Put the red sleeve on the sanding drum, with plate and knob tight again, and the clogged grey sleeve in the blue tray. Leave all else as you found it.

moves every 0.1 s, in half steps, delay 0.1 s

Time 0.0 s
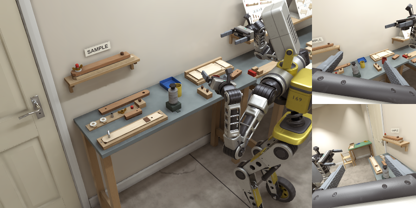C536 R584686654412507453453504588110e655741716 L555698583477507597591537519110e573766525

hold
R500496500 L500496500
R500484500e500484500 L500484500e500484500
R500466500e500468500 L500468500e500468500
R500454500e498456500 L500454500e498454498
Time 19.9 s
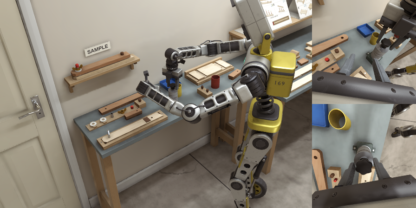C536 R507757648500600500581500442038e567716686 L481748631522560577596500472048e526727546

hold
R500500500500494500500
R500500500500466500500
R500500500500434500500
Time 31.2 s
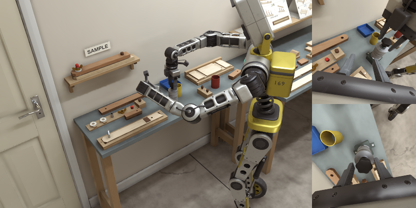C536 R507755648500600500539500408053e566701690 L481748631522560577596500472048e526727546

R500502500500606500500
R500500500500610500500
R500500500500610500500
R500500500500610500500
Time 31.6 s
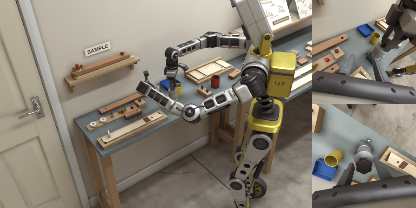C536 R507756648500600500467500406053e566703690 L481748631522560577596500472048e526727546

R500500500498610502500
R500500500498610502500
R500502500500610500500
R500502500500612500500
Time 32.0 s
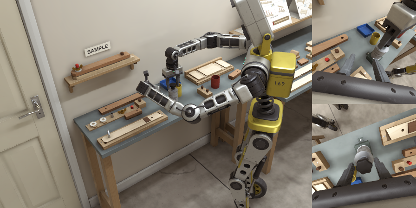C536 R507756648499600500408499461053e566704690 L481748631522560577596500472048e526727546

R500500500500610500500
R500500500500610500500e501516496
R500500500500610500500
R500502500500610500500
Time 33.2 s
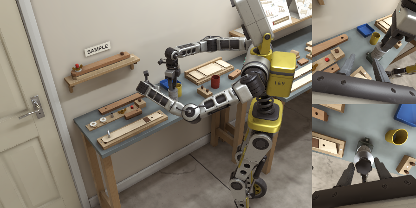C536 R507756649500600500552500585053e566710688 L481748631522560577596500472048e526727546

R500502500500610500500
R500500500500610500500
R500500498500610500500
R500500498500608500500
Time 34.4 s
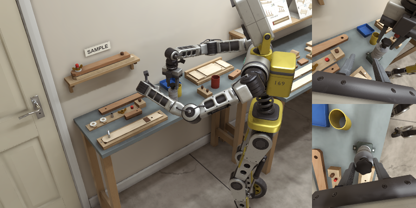C536 R507756648500600500581500442038e567714687 L481748631522560577596500472048e526727546

hold
R500500500500494500500
R500500500500464500500
R500500500500432500500
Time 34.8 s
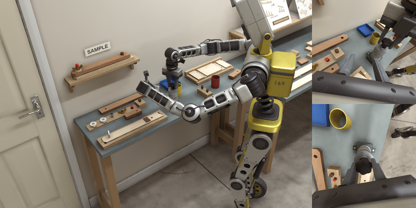C536 R507756648500600500584500446038e567714687 L481748631522560577596500472048e526727546

R500500500500410500500
R500500500500396500500
R500498500502390500500
R500498500502390500500
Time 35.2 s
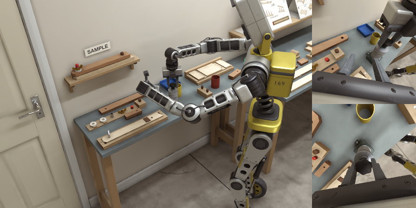C536 R507756648500600500599500514038e567712688 L481748631522560577596500472048e526727546

R500498500500390500500
R500498500500390500500e500496502
R500498500502390500500
R500498500502390500500
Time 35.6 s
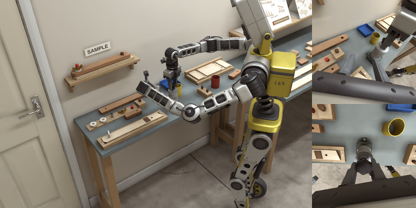C536 R507756648500600500556500583037e566710689 L481748631522560577596500472048e526727546

R500498500502390500500
R500498500502390500500
R500498500502390500500
R500498500502388500500
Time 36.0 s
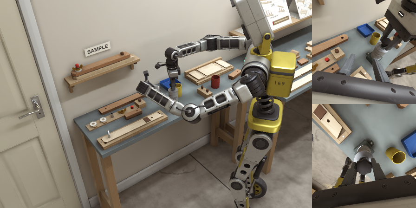C536 R507756648500600500476500597037e566708689 L481748631522560577596500472048e526727546

R500496500502388500500
R500496500502390500500
R500496500502390502500
R500496500500390502500
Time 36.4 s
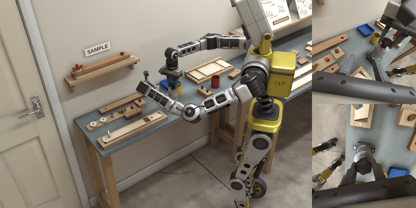C536 R507756648500600500412500547037e566706690 L481748631522560577596500472048e526727546

R500496500502390502500
R500496500502390502500
R500496500500390500500
R500496500500390500500
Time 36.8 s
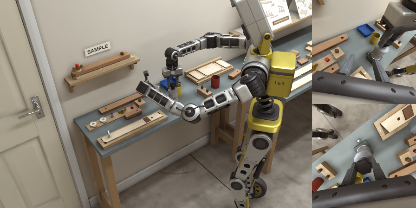C536 R507756648500600500406500466037e566704690 L481748631522560577596500472048e526727546

R500496500500388500500
R500494500500388500500 L500500500
R500494500500390500500
R500494500500390500500
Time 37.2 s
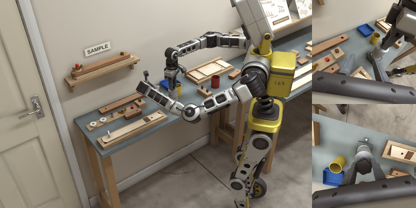C536 R507756648500600500462500407037e566703690 L481748631522560577596500472048e526727546

R500494500500390500500
R500494500500398500500
R500494500500436500500
hold
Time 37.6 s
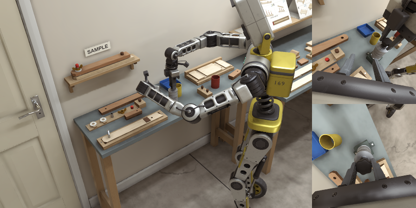C536 R507756648500600500537500407037e566702690 L481748631522560577596500472048e526727546

R500494500500496500500
hold
hold
R500494500500500500516
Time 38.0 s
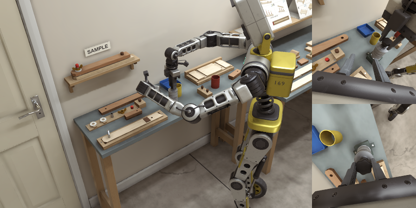C536 R507756648500600500541500409037e566701690 L481748631522560577596500472048e526727546

hold
hold
hold
R502504500500508500500
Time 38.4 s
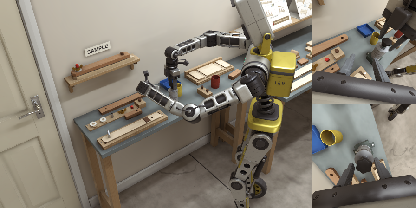C536 R507755648500600500541500409053e566701690 L481748631522560577596500472048e526727546

R502502500500546500500e502510502
R500502500500588500500
R500502500500608500500
R500502500500610500500
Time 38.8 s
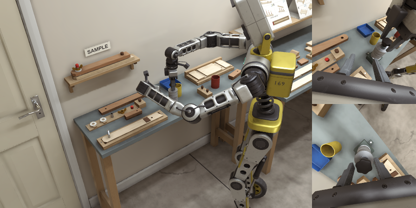C536 R507755648500600500497500400053e566702690 L481748631522560577596500472048e526727546

R500502500500610500500
R500500500500610500500
R500500500500610500500
R500502500500610500500
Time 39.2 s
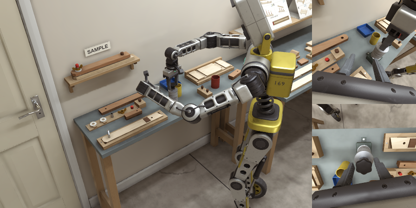C536 R507755648500600500424500435053e566703690 L481748631522560577596500472048e526727546

R500502500500610502500
R500502500500610502500
R500500500498610500500
R500500500498604500500
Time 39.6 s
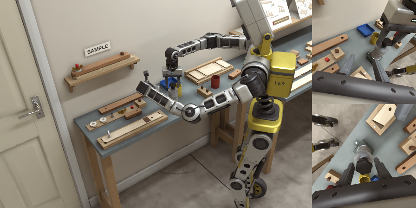C536 R507756648500600500401500513053e566704690 L481748631522560577596500472048e526727546

R500500500500576500500
R500500500500544500500
R500500500500520500500
hold
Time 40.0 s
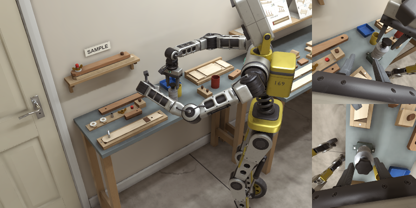C536 R507756648500600500419500558053e566705690 L481748631522560577596500472048e526727546

hold
R500500500500500500460
R500500500500500500460
R500500500500500500461
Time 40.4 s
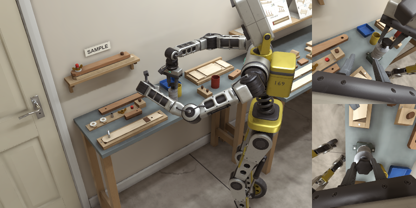C536 R507756648500600500420500559038e566705690 L481748631522560577596500472048e526727546

hold
R500500500500498500500
R500500500500488500500
R500500500500470500500
R500500500500438500500
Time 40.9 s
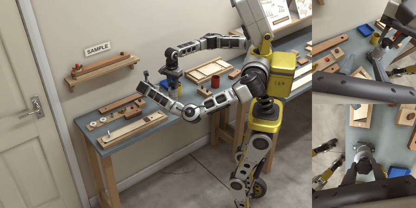C536 R507756648500600500417500556037e566705690 L481748631522560577596500472048e526727546

R500500500500406500500
R500498500500392500500
R500498500500390500500
R500498500500390500500e500500500
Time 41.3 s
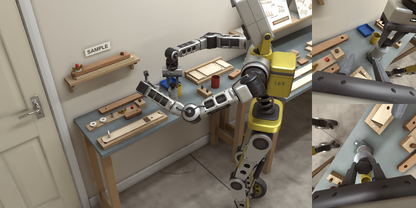C536 R507756648500600500400500497037e566704690 L481748631522560577596500472048e526727546

R500496500500390500500
R500496500500390500500
R500496500500390500500
R500496500502390500500
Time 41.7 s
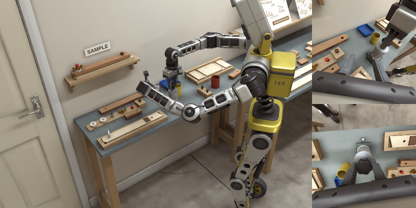C536 R507756648500600499435500424037e566704690 L481748631522560577596500472048e526727546

R500494500502390500500
R500494500502390500500
R500494500502396500500
R500500500500436500500
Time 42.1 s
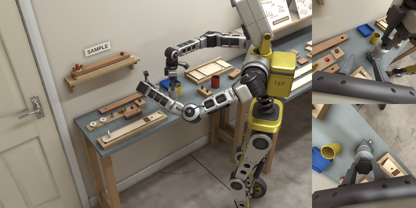C536 R507755648500600500513500401037e566702690 L481748631522560577596500472048e526727546

R500502500500478500500
hold
hold
R500490500500506500500
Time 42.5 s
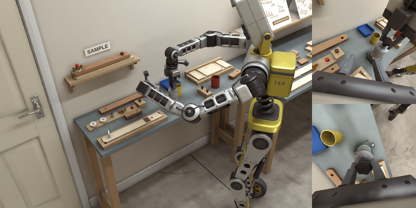C536 R507755648500600500541500409037e566701690 L481748631522560577596500472048e526727546

R500480500500514500500
R502466502500522500500
R509462507500530500500
R532478519500536500500
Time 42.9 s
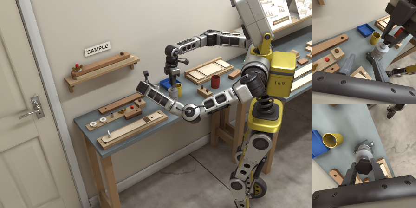C536 R507751648500600500532500405037e566699690 L481748631522560577596500472048e526727546

R553500534498538500500
R562512542498538500500
R564514542500538498500
R566514539500538498500
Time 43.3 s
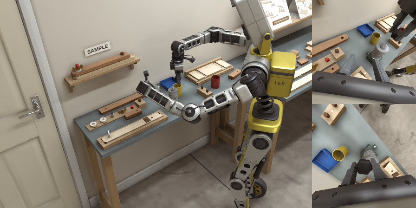C536 R517749655499600500504500400037e573700701 L481748631522560577596500472048e526727546

R563516538500538498500
R555524535500538498500
R544534529500538500500
R528544520500538500500
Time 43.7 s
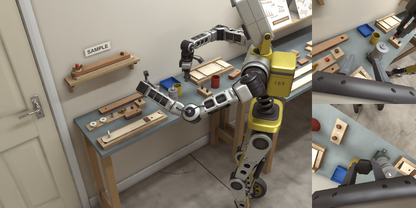C536 R531753663500600500475500403037e584702712 L481748631522560577596500472048e526727546

R516556509500538500500
R507564503500538500500
R502568502500536500500
R500568502500536500500
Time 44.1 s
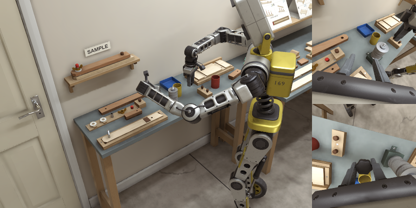C536 R535765666500600500448500415037e588708715 L481748631522560577596500472048e526727546

R500570500500538500500
R500570498500538500500
R500566500500536500500
R500558502500530502500
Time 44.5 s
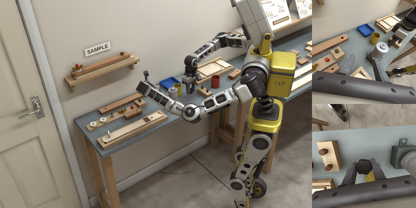C536 R535780666500600500426500433037e589716713 L481748631522560577596500472048e526727546

R500548500500524502500
R500536498500518500500
R500526500500512500500 L502500502
R500514500500506500500 L511500506500494500500
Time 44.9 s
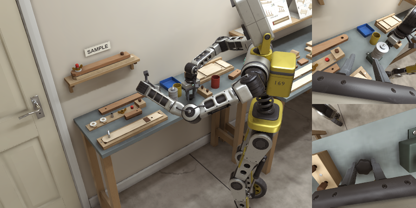C536 R535791666500600500414500449037e589721711 L481748631522560577596500472048e526727546

L523502514500488500500
R500502500500500500500 L537506526502478500500
L551508536502470500500
L564506540502468500500e531540468
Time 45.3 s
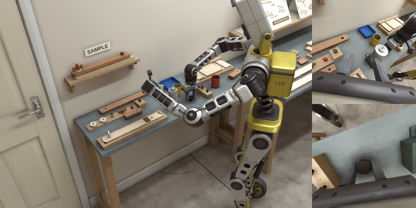C536 R535793666500600500412500452037e589722711 L486749634515560579598500481048e528731542

L568504543504466499500
L568506543504464499500
L564508542504466499500
L544520541504476499500
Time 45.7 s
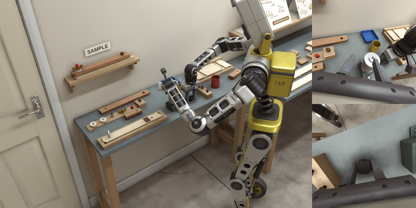C536 R535793666500600500412500452037e589722711 L500750643494558581600501508048e534739536

L521536537502486500500
L506536523
L501528508
L498514502
